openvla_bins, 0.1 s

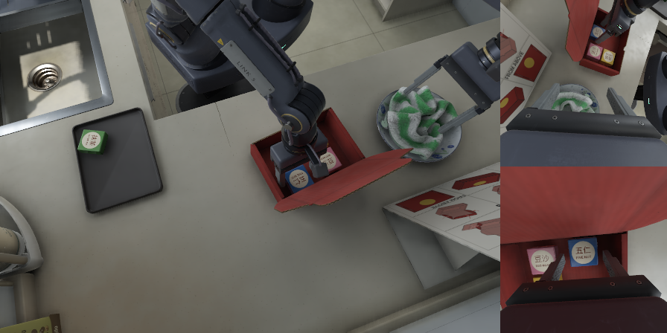R 110 17 755, 9 53 84, -90 42 -16, 73. L 357 -118 651, -48 48 74, -62 -78 10, 92. Base. Camera 748, 0 -35 -94

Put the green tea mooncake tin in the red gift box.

116 122 117 128 127 125 170 128 128 128 128 128 128 213 128 128 128
